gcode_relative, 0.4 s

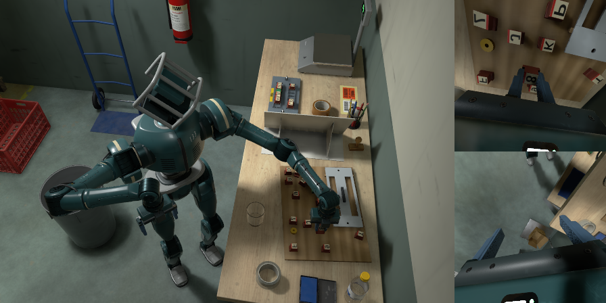R 360 -210 346, 0 0 -100, 0 100 0, 110. L 591 383 88, 0 0 -100, 57 82 0, 25. Base. Camera 1099 -353 1560, -56 33 -76, 53 85 -3

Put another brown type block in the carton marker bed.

T2 G91 G1 X-57.8 Y35.6 Z60.3 A-0.2 B-0.1 C-5.3 S0.0
